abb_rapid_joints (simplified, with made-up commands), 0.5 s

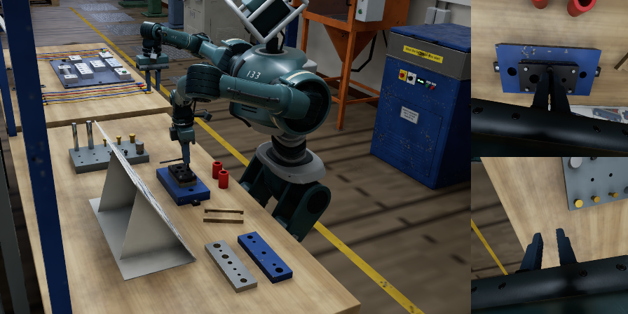R joints 121 95 -99 126 -79 109 -57, 290 -402 241, 0 0 -100, 100 0 0, 23. L joints 108 1 -113 110 -75 63 -88, 293 -50 106, -7 1 -100, 16 99 0, 5. Torso joints 380. Base. Camera 800 1300 809, -41 -80 -43, -90 44 4
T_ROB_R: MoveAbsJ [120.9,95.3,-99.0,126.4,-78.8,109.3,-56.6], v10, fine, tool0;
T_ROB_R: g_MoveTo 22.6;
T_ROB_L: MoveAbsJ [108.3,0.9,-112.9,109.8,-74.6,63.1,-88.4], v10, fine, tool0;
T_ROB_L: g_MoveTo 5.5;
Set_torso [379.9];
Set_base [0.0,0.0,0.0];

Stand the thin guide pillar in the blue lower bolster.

T_ROB_R: MoveAbsJ [115.1,77.1,-105.0,105.0,-82.2,97.7,-39.2], v300, fine, tool0;
T_ROB_R: g_MoveTo 39.9;
T_ROB_L: MoveAbsJ [118.1,18.7,-115.2,125.4,-71.9,63.1,-74.8], v200, fine, tool0;
T_ROB_L: g_MoveTo 0.0;
